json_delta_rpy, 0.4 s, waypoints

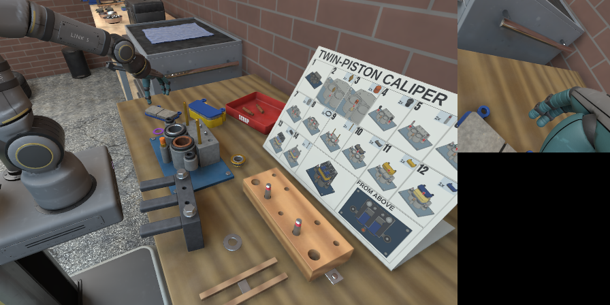R 379 220 74, 1 1 -100, 84 54 1, 66, tips 13 0 105, 20 79 106, 5 78 105. Base. Camera 252 -620 457, 33 72 -62, 90 -44 -3

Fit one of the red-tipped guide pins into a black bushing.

{"arm": {"position": {"x": 0.5, "y": -0.3, "z": 7.9}, "rotation": {"roll": 0.0, "pitch": 0.1, "yaw": 0.0}, "thumb": {"thumb_x": 0.4, "thumb_y": -0.1, "thumb_z": -0.8}, "index": {"index_x": 0.0, "index_y": -0.4, "index_z": 0.0}, "middle": {"middle_x": -0.1, "middle_y": 0.0, "middle_z": 0.8}}, "base": {"forward": -0.1, "left": 0.1, "turn_left": 0.0}}
